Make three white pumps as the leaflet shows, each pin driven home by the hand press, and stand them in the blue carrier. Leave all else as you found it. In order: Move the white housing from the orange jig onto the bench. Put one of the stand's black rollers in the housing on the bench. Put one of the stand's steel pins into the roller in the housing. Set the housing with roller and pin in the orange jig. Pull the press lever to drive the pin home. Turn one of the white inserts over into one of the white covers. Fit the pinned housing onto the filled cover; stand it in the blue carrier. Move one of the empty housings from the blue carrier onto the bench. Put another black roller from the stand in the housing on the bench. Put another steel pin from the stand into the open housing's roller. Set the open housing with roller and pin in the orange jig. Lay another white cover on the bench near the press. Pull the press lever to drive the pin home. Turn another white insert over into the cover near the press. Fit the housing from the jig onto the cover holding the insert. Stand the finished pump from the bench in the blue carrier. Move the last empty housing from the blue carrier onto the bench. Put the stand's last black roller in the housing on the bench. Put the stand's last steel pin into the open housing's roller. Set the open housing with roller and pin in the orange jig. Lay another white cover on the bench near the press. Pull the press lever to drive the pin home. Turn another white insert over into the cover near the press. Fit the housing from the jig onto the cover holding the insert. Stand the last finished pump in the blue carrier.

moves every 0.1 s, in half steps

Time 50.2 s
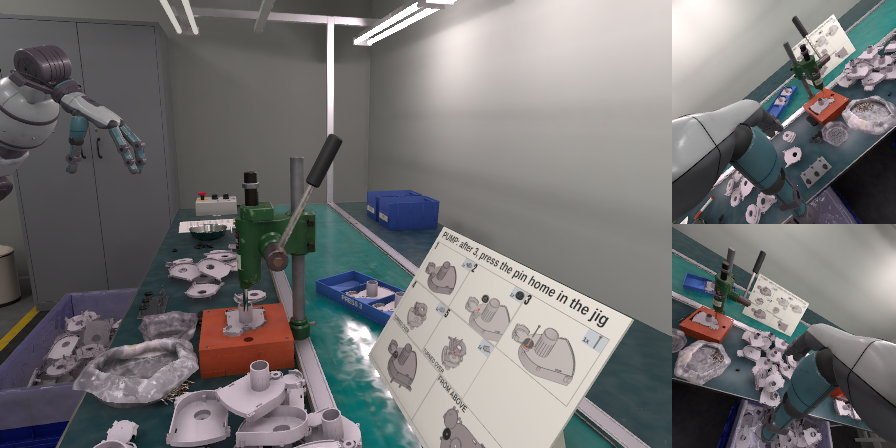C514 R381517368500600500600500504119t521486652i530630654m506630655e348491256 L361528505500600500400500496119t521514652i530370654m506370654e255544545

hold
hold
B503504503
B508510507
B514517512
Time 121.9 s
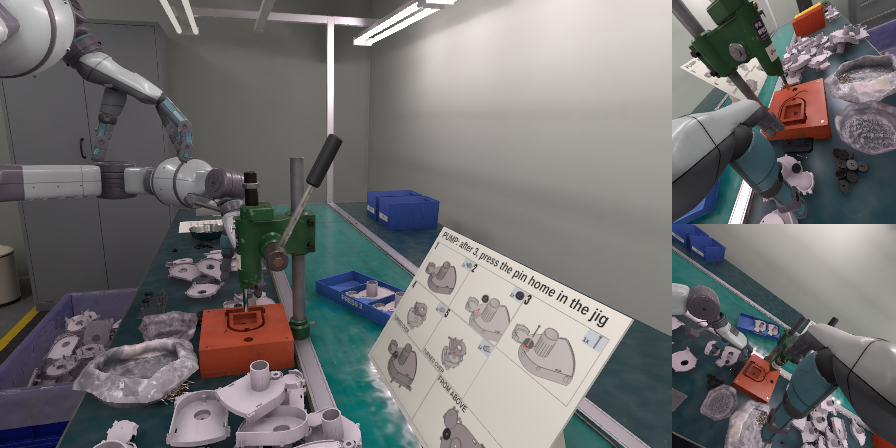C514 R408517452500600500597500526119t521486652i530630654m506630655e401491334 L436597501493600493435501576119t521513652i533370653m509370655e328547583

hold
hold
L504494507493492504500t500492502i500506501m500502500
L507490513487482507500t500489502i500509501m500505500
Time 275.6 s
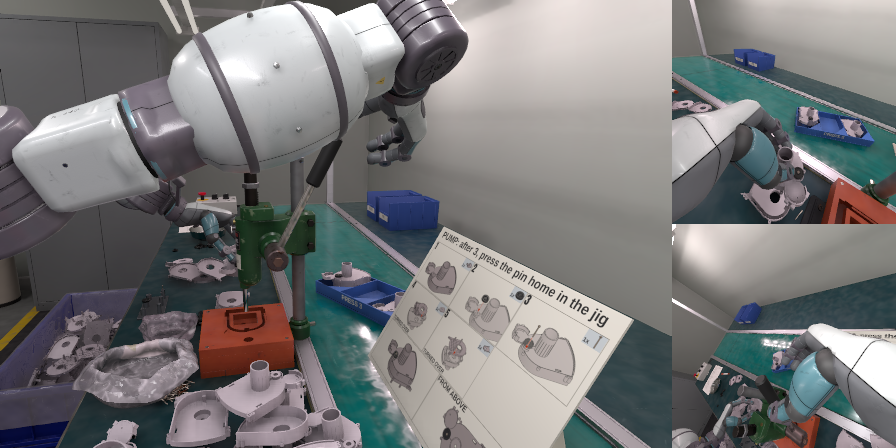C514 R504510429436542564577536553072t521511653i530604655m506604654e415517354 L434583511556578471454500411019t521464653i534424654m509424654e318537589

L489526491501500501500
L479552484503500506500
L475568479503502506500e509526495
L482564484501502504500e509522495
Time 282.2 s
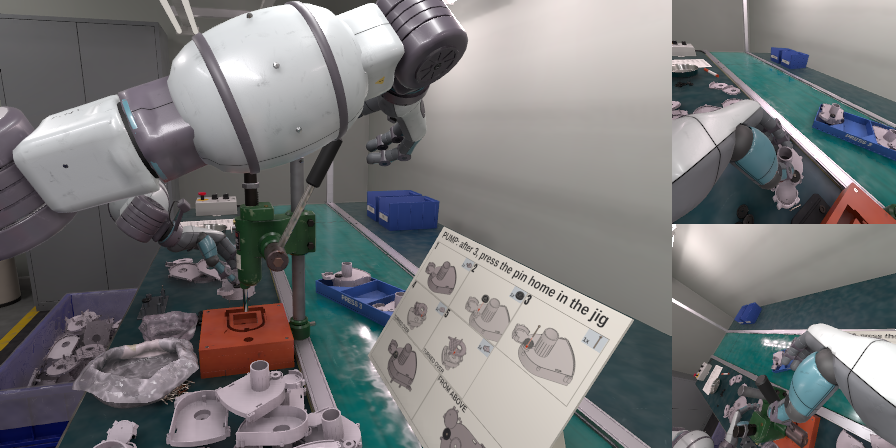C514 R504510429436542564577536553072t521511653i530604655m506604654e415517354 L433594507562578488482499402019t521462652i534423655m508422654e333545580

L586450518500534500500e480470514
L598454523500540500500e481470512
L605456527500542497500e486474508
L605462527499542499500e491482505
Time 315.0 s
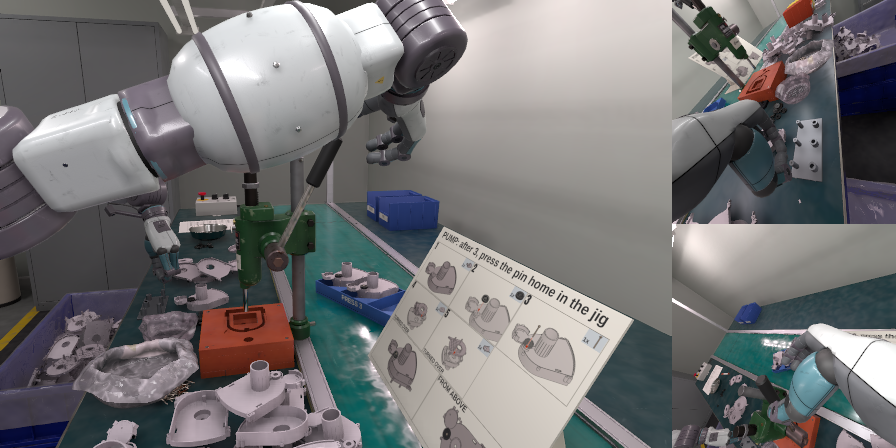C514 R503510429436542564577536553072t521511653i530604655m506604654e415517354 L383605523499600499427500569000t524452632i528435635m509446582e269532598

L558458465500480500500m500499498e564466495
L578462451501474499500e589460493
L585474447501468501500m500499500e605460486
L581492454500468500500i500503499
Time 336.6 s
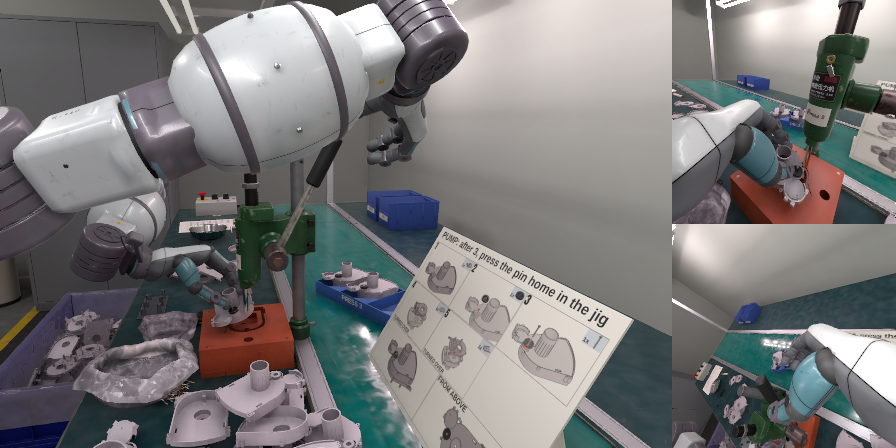C514 R504510429436542564577536553072t521511653i530604655m506604654e415517354 L440590462569571491464524410019t522461653i534422655m509420654e367540549

hold
L500500500500500500500
hold
L500502500
hold
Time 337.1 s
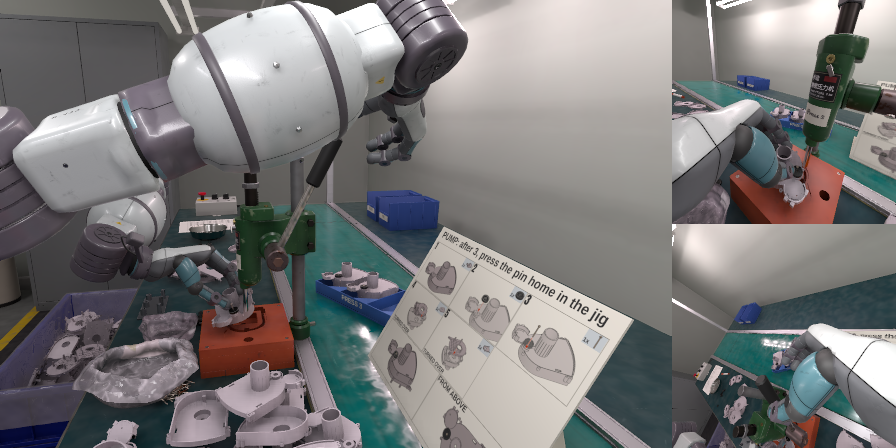C514 R504510429436542564577536553072t521511653i530604655m506604654e415517354 L440590462570571491464525410020t522462653i534423655m509420654e367539549

hold
hold
Rt500503500i500497500m500497500 L503504497503502503500
Rt500505500i500496500m500495500 L507508493507502507500
Ri500496500m500495500 L512508492508504509500
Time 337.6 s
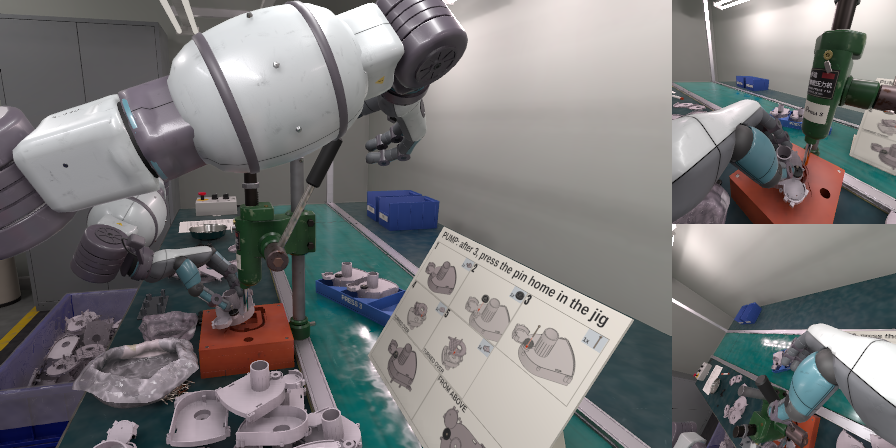C514 R504510429436542564577536553067t521514653i530602655m506602654e415517354 L441591462568573492462526411020t522462653i534423655m509420654e367539549

Rt500504500i500495500m500495500 L513506493504502507500
Rt500504500i500495500 L517504498501502504500
Rt500499500i500499500m499500500 L518502499
Rt500506499i500496499m500498499 L517500501
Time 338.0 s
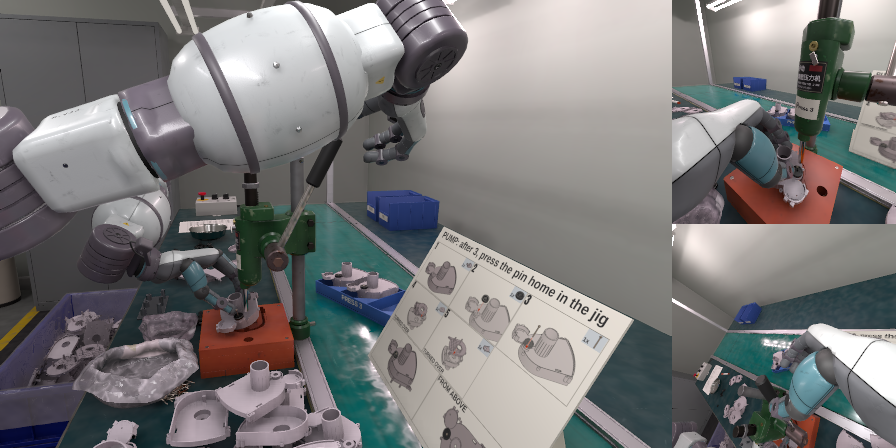C514 R504510429436542564577536553058t522518653i530597655m506597654e415517354 L443592461565575493460526412020t522462653i534423655m509420654e368539547

Rt500501500i500499500m500499500 L514500500
Rt500504500i500497500 L507506499e503496494
Rt500499500i500501500 L503510500
hold
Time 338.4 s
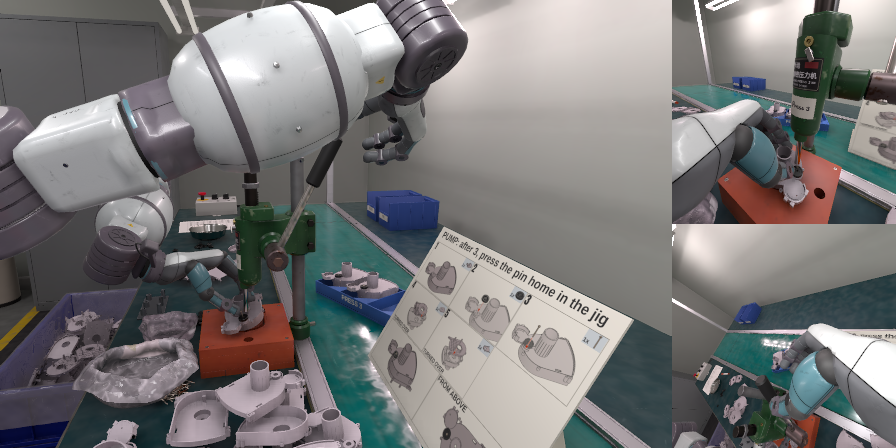C514 R504510429436542564577536553054t522521653i530595655m506596654e415517354 L446593461565575493460526412020t522462653i534423655m509420654e369539547

Rt500499500
L500500500
hold
hold
L501504501497500503500
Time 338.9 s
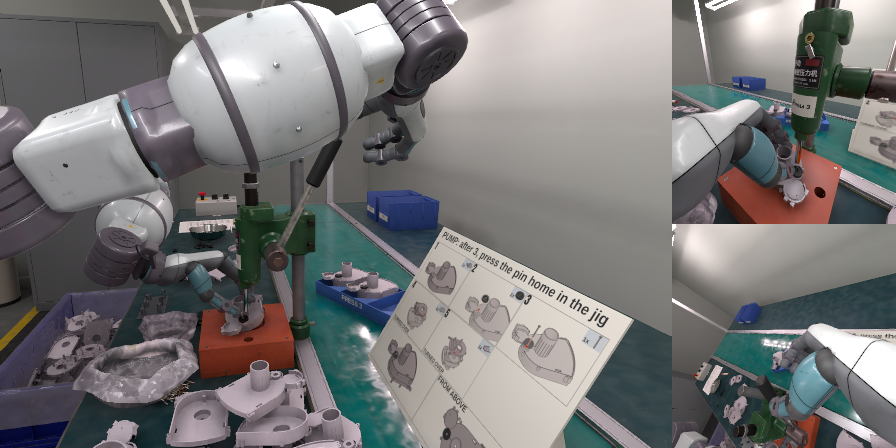C514 R504510429436542564577536553056t522520653i530596654m506596654e415517354 L446594461565575493460526412020t522462653i534423655m509420654e369539547

L504508504491500505500
L507510510484500512500
L507510513478500515500
L507506513480500514500t500485496m500509497
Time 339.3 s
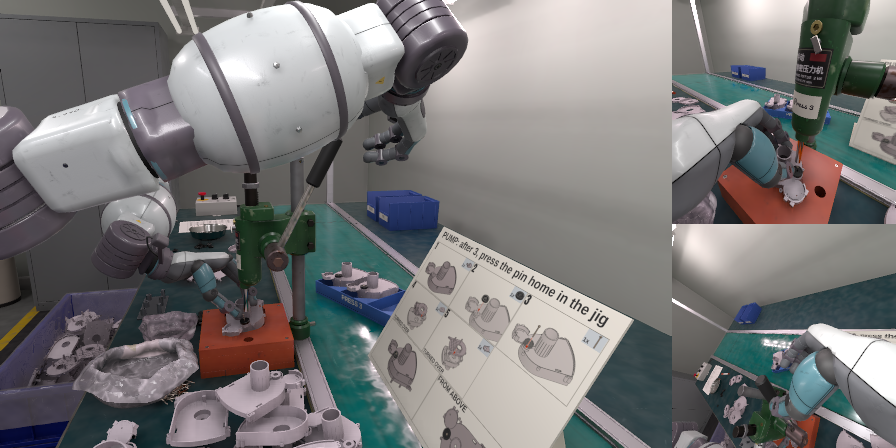C514 R504510429436542564577536553056t522520653i530596654m506596654e415517354 L447595462560579486459515410020t522462653i534423655m509420654e366541550

L504506510486500511500t500483495i498508497m500510496
L504506507488500508500t500487497i499507498m500508497
L504506507491500505500t500487496i499506498e491500511
L503510506494500505500t500485496i499507498m499509497
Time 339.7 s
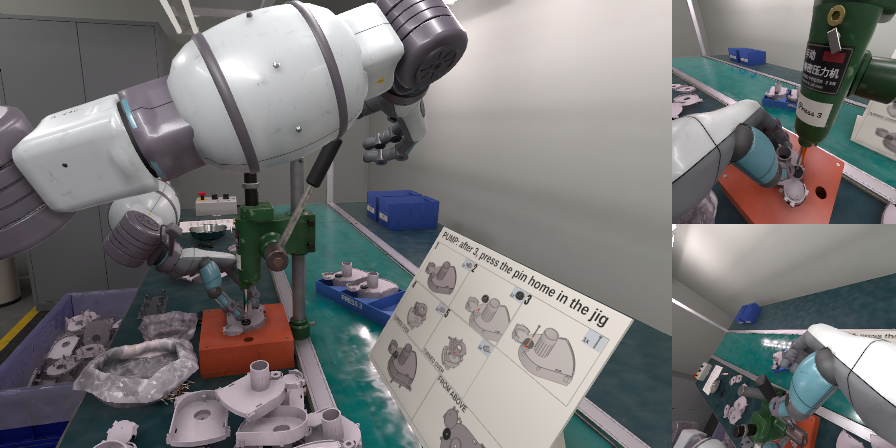C514 R504510429436542564577536553056t522520653i530596654m506596654e415517354 L447597463555581479458505409020t521462653i534423654m509420654e363543554

L501510504496500504500t500486496i499506498m499508497
Lt500485496
Lt500486496
Lt500484495i498507497m500509496
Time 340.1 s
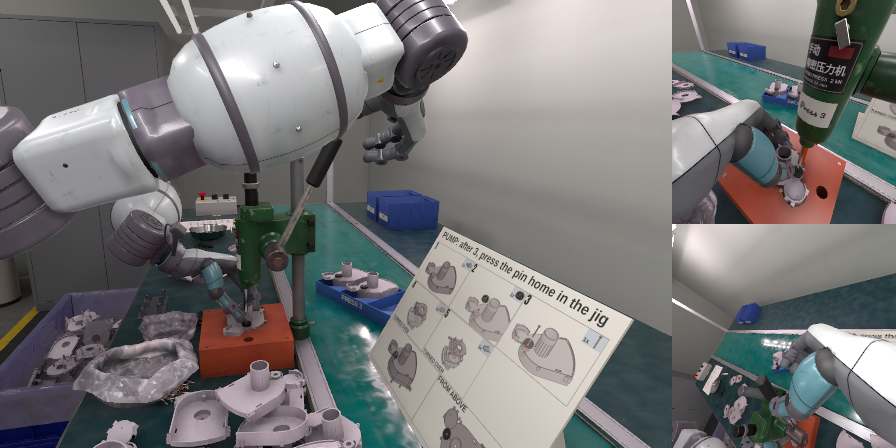C514 R504510429436542564577536553056t522520653i530596654m506596654e415517354 L447598464554581477458501409020t522462653i534423654m509421654e363543555

L501502501t500481494i498508497m500510496
Lt501479494i498510497m500511496
hold
hold
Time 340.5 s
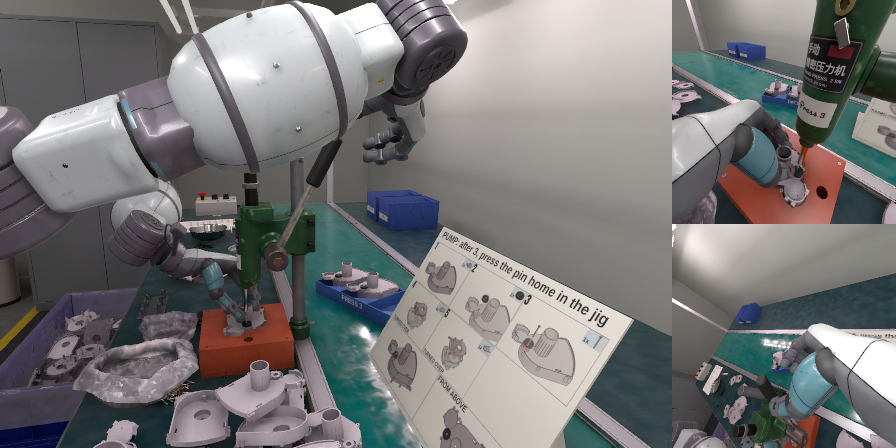C514 R504510429436542564577536553056t522520653i530596654m506596654e415517354 L447598464554581477458501409019t522462653i533423654m509421654e363543554

L499500501t500489497i499505498m499505498
Lt500500499i500500499m499500500
L497498503t500501500i500499500m500499500
hold
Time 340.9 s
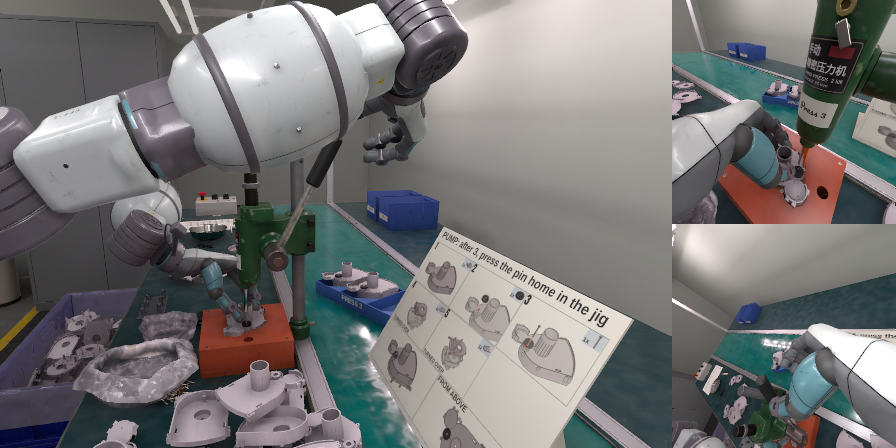C514 R504510429436542564577536553056t522520653i530596654m506596654e415517354 L447598464553581477458501409023t522464653i534421654m509420654e363543555

L497496503t499500500i500499500m501499500
L499496501m500498500
L497496500t500504500i500495500m500495500
L496492501t500509500i500490500m500492500
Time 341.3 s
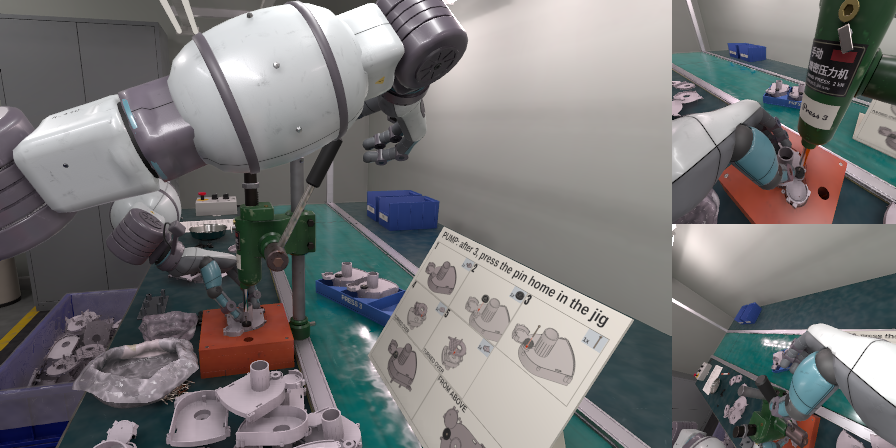C514 R504510429436542564577536553056t522520653i530596654m506596654e415517354 L447597464554581477458502409027t522466653i534419654m509417654e362543555

L483474508t500512500i500488500m500489500
L468452516t500511500i500488500m500489500e481470523
L457440530501500504500t500510500i500490500m500489500e472458532
L452442548507498510500t500510500i500490500m500489500e465454539
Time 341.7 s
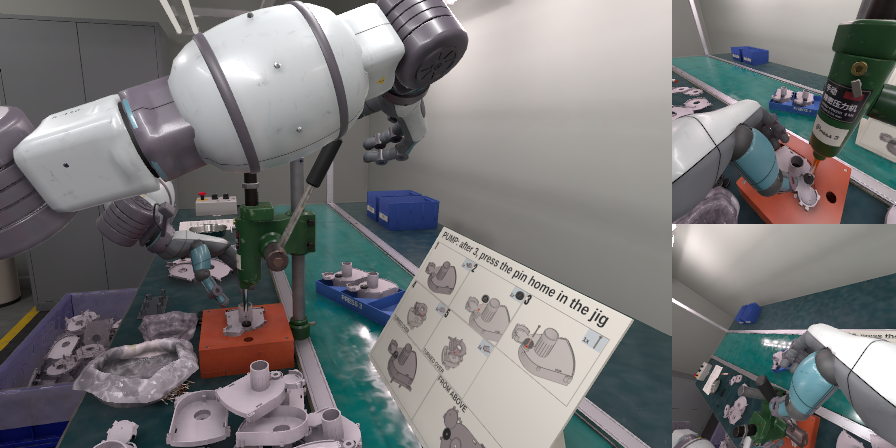C514 R504510429436542564577536553056t522520653i530596654m506596654e415517354 L440588469553582478459502409058t521481653i534402654m509402654e359538559

L454456571511496517500t500511500i500490500m500489500e458458543
L458470589515494522500t500511500i500489500m500489500e452460545
L462480599516492526500t500510500i500490500m500491500e451462544
L463486604518492527500e449468542
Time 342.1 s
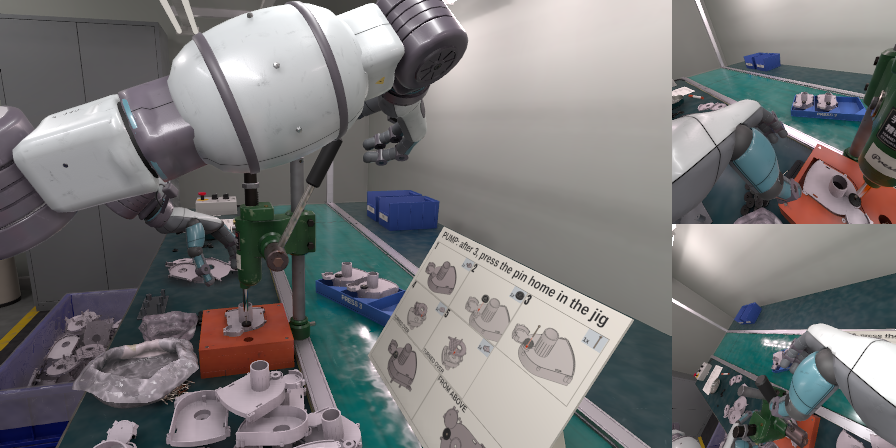C514 R504510429436542564577536553056t522520653i530596654m506596654e415517354 L432583484543589486461504408082t521493653i534390654m509390654e350531568

L466492604518492527500e452474537
L467498605519492526500e451478538
L470502605519492526500e452476534
L470504605518492527500e452454528
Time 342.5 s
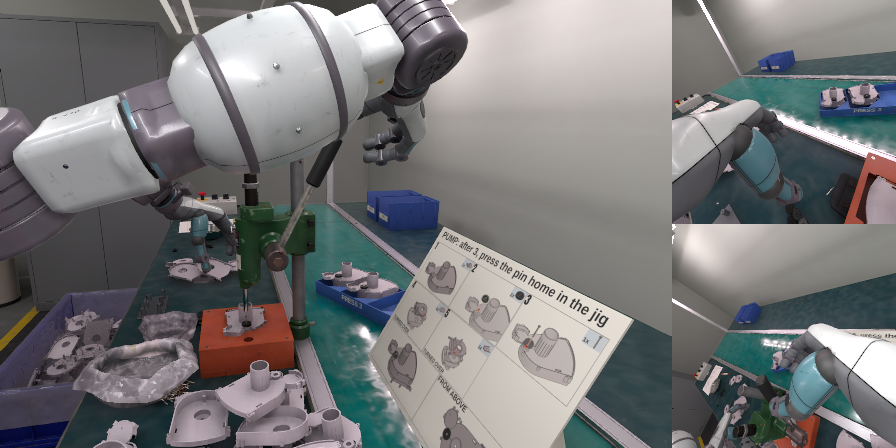C514 R504510429436542564577536553056t522520653i530596654m506596654e415517354 L424583508524597501465510407088t521496653i534388654m509388654e340526576

L471506604518492527500e457450524
L471510604519494526500e460452519
L473514605519494526500e461460514
L473514605519492526500e467468515
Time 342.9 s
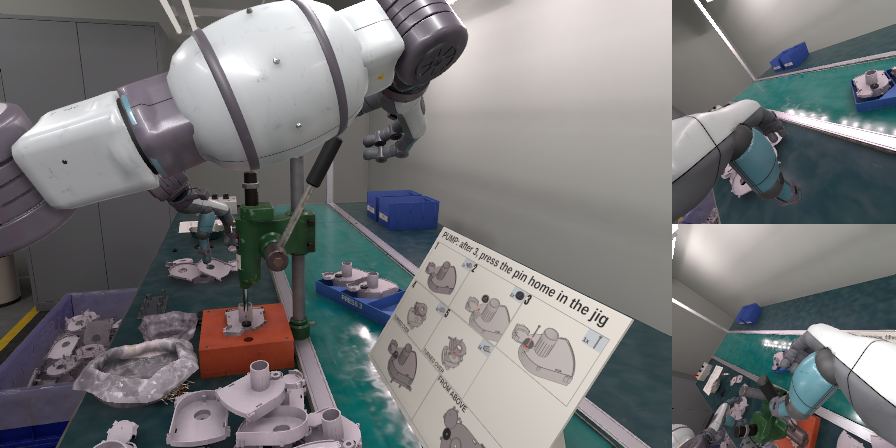C514 R503509429436542564577536553056t522520653i530596654m506596654e414516354 L417585530506599513467515407088t521496653i534388654m509388654e331516580

L469528604518492527500e470496515
L476522603518492525500e471498516
L470538600518492525500e474510516
L476532594518494522500e480508514
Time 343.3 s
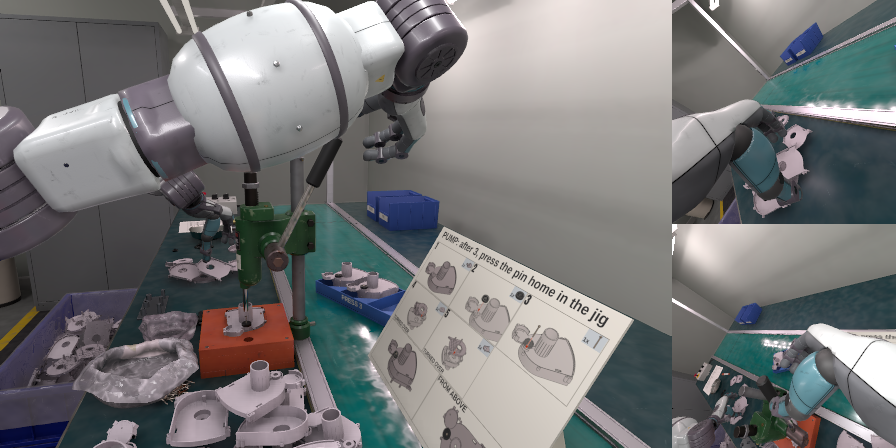C514 R504509429436542564577536553056t522520653i530596654m506596654e415517354 L411591550488596525469520407088t521496653i534388654m509388654e325516583

L473542580515496519500e486518511
L481536562511496512500e490512507
L486530535507498507500
hold
